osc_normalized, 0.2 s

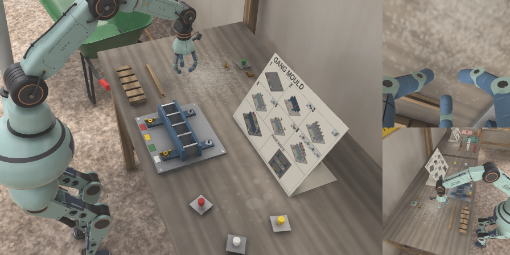R 579 95 81, -2 -1 -100, -11 -99 1, 37, tips 0 -27 147, 23 13 146, -23 13 146. Base. Camera 76 -1177 1076, 28 66 -70, 92 -39 0

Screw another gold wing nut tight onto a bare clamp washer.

[0.199, 0.161, -0.032, 0.007, 0.000, 0.314, 0.47, 0.000, 0.000, 0.000, 0.000, 0.000, 0.000, 0.000, 0.000, 0.000, 0.000, 0.000, 0.000]
